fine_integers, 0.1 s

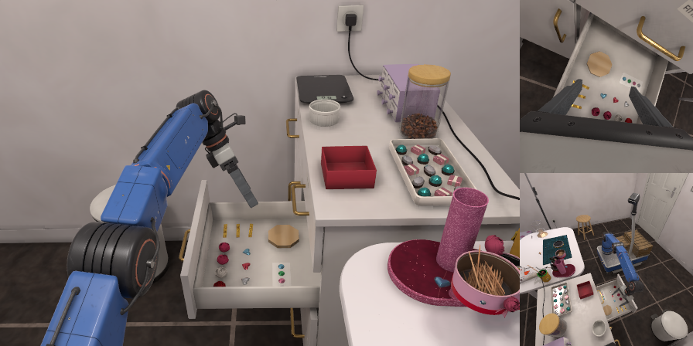R 563 890 643, 44 -13 -89, 22 -94 25, 105. Camera 631 -85 1362, -3 83 -55, 100 1 -3
56281,88983,64294,28466,4016,6308,10507

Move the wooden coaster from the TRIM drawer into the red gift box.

59347,89622,61623,29732,2243,5554,10807
